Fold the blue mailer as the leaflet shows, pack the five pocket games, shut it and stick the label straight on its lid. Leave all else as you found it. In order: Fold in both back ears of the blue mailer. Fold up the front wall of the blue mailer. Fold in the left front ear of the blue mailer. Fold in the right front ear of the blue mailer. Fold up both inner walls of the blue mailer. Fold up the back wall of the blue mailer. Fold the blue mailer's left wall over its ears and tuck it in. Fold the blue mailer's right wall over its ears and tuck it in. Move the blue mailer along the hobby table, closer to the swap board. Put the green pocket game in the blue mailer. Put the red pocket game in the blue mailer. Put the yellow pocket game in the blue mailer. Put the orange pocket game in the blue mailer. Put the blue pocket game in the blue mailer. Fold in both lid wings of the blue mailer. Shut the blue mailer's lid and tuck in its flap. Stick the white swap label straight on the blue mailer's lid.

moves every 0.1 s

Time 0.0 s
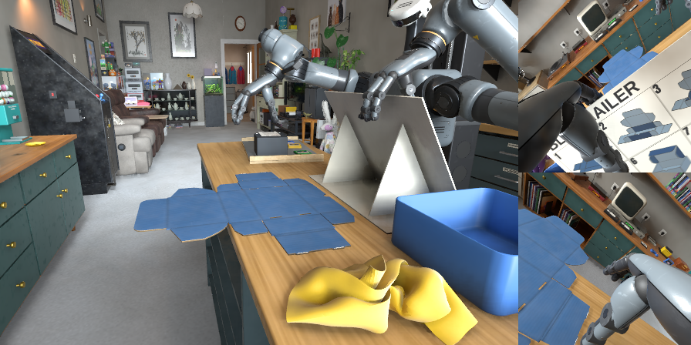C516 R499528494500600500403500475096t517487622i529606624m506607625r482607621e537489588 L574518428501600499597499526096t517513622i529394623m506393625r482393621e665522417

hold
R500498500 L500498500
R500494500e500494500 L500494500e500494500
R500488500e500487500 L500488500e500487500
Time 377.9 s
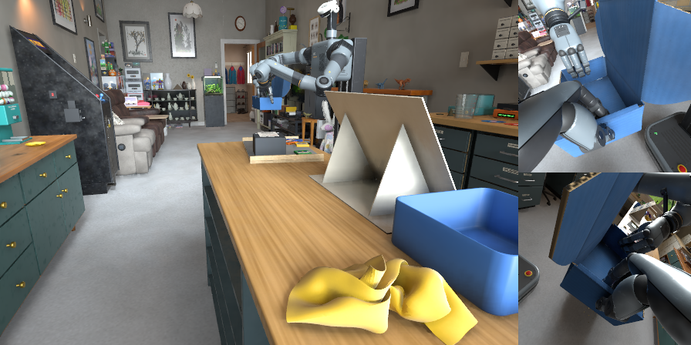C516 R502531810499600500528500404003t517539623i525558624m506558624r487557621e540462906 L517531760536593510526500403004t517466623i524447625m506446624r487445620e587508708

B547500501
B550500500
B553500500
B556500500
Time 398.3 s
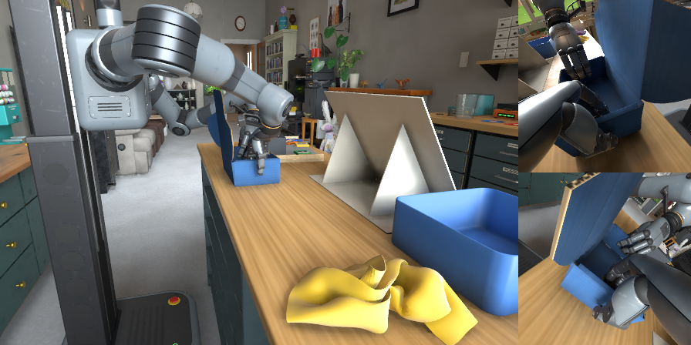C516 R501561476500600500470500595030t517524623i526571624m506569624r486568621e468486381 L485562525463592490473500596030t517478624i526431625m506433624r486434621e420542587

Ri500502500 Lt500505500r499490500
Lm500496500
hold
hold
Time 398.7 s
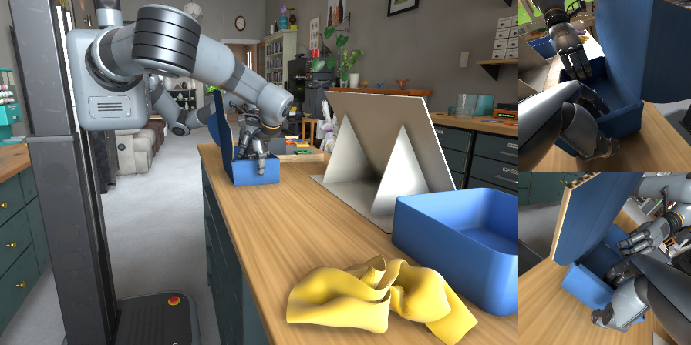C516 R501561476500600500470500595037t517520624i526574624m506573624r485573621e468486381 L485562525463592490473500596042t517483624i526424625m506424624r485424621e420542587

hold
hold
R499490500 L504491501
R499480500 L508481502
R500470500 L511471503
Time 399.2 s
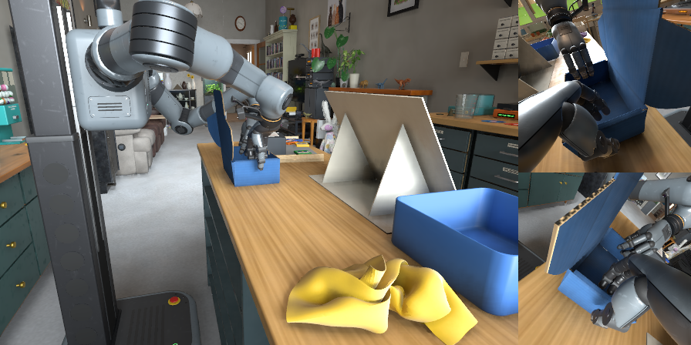C516 R501555476500600500470500595037t517520624i526573624m506573624r485573621e467484381 L487556526463592490473500596042t517483624i526424625m506424624r485424621e423540587

R500464498 L512465504
R502462492 L509461507e517477513
R504465487 L504461508e513476516
R502479491 L500475505
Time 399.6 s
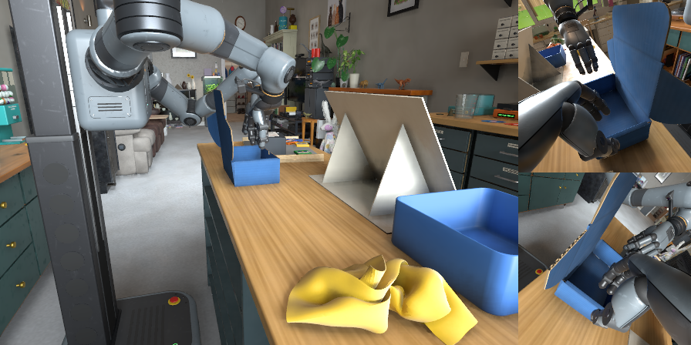C516 R502540472501600500470500595037t516520624i526573624m506573624r485573621e463476379 L491540529464593490473500596042t517483624i526424625m506424624r485424621e430532591

R501493496 L500492502
hold
hold
hold
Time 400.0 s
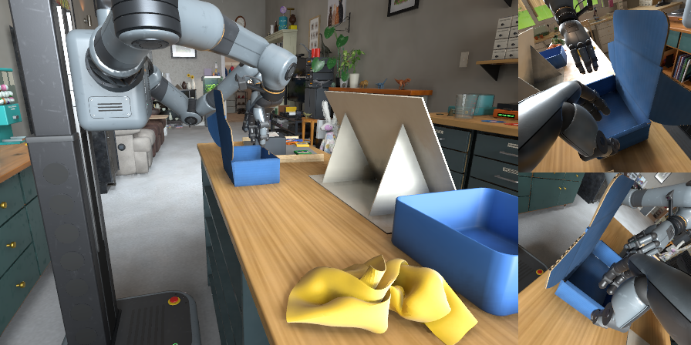C516 R502539472500600500470500595037t516520624i526573624m506573624r485573621e462475378 L491540529463592490473500596042t517483624i526424625m506424624r485424621e431531591

hold
L499499499
hold
hold
hold
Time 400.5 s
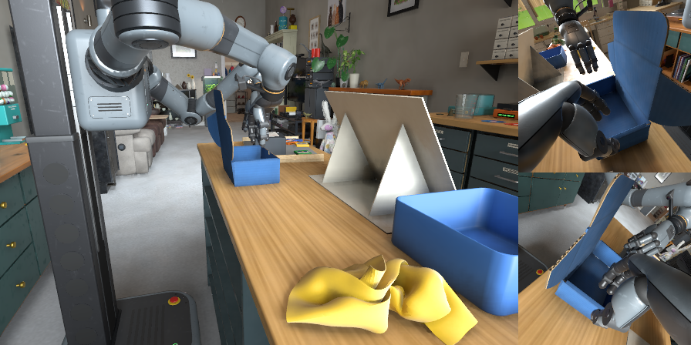C516 R502539471500600500470500595037t516520624i526573624m506573624r485573621e462475378 L491539529463592490473500596042t517483624i526424625m506424624r485424621e431531591

L499500500t500501500i500498500
Lt499507501i501491501m500495501r500506498
Lt499518501i502484502m500485502r502522488
Lt500525499i502475499m500475501r502533468
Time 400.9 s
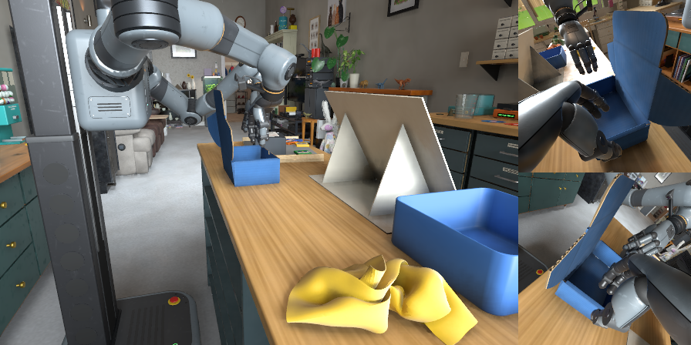C516 R502539472500600500470500595037t516520624i526573624m506573624r485573621e462475378 L490539529463592490473500596065t516494625i527411627m506414626r486439614e431531591

Lt501523497i502479497m500475499r502529455
Li501487497m500483498r500513462
Lr500503478
hold
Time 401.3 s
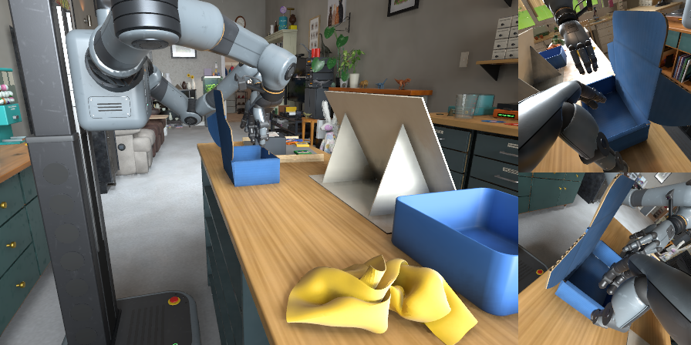C516 R502539472500600500470500595037t516520624i526573624m506573624r485573621e462475378 L490539529463592490473500596096t517512622i529394623m506393625r487460569e431531591

Lr500500496
hold
L503500502t500491502i499506501m500503500r500500499
R501500495 L516499512500500496500t500488502i499512501m500508500
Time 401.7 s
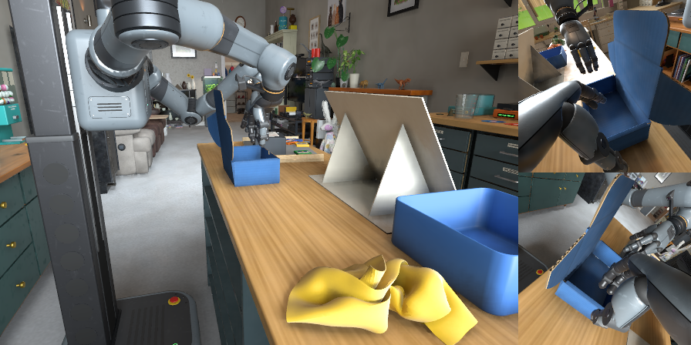C516 R502539471500600500470500595037t516520624i526573624m506573624r485573621e462475378 L492539530464593490473500596096t517509623i529398624m506395625r487460567e431531591

R502500490500501500500 L531498522501500493500i499513501m500512500
R503500488 L538498527502501492500t500494500i500505500m500512500
R504500488500502500500 L538498527502501492500t499496500i500504500m500505500
R504500487 L538498527502501492500t499499500i500499500m500501500
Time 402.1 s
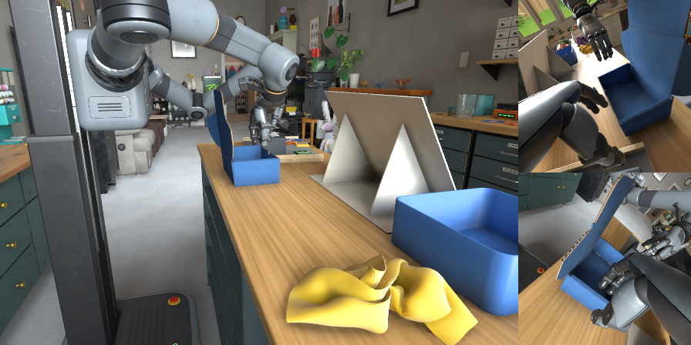C516 R504539466500600500472500596037t516520624i526573624m506573624r485573621e459473377 L508539542475596492474501597076t517499624i528408625m506406625r487460567e437525591

R503500487500501500500 L538498527502501491500t500491501i500505500m500504500r500500499
R503500488500502500500 L538499527502501491500t500498500i500501500m500502500r500499500
R503499488 L538500527502501491500t500494500i500503500m500503500r500500499
R503499488500501500500 L538501527503500491500t500503499i500499500r500500501
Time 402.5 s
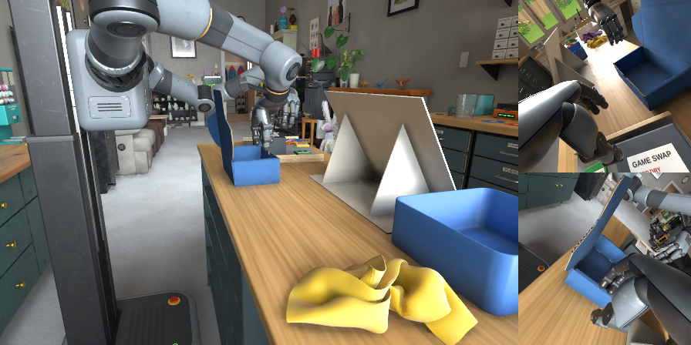C516 R505539461501600501474500597037t516520624i526573624m506573624r485573621e455471376 L526539554487599495476502597069t517494624i527410625m506409625r487460566e445518589

R503500487500502500500 L538503526503500491500
R503500487 L537508526502501492500
R503500488500501500500 L534515524502501492500t500501500
R504500488500502500500 L525527517502500494500
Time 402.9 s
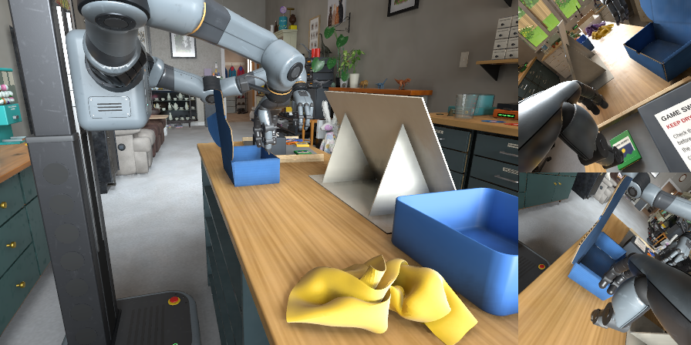C516 R506539455501600501477499597037t516520624i526573624m506573624r485573621e452469375 L541544564497600498477502597072t517498623i528409625m506409625r487460567e453509583

R503500488 L514536510501500496500
R501500493 L506526505
hold
hold
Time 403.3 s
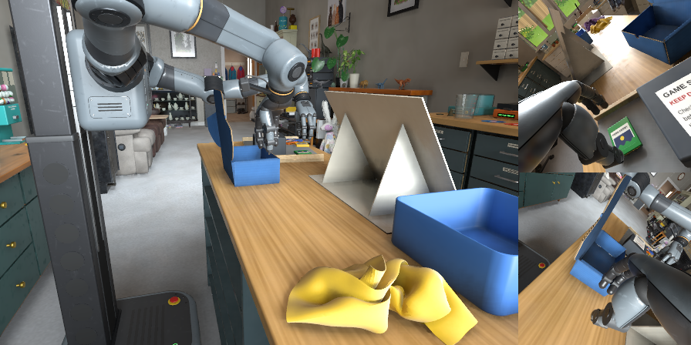C516 R507539453501600501478499597037t516520624i526573624m506573624r485573621e451468375 L544553566499600498478502597072t517497623i528409625m506409625r487460567e455509580

hold
L499513499
L498526499
L499531500500501500500
